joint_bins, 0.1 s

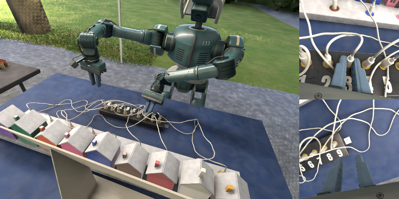R joints 116 66 -109 88 100 -96 31, 466 -415 172, -2 -1 -100, -17 -99 1, 24. L joints 96 -12 -115 93 42 -76 113, 466 -149 54, 77 -13 -63, -16 -99 0, 11. Torso joints 260. Base. Camera 1020 -4 597, -77 -19 -62, -29 96 7

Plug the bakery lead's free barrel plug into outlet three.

128 128 128 128 128 128 128 139 128 128 128 128 128 128 128 55 128 128 128 128
